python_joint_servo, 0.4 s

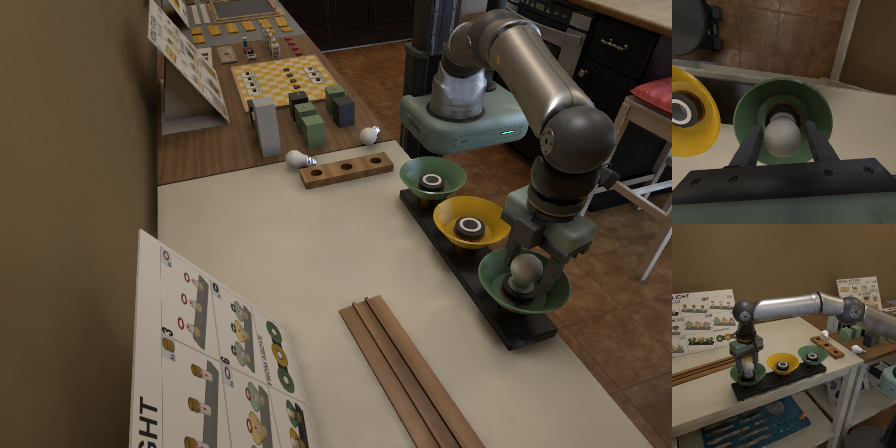R joints 26 62 18 34 -16 85 61, 703 -260 930, -1 0 -100, 98 22 -1, 54. Torso joints 453. Base. Camera 1055 -657 1424, -73 21 -65, 30 95 -3
arm.servo_j([0.462, 1.083, 0.308, 0.601, -0.278, 1.486, 1.066])
arm.gripper.move(0.054)
torso.move(0.453)
base.move(0.000, 0.000, 0.000)

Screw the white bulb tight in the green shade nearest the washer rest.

arm.servo_j([0.519, 1.081, 0.485, 0.643, -0.433, 1.477, 0.193])
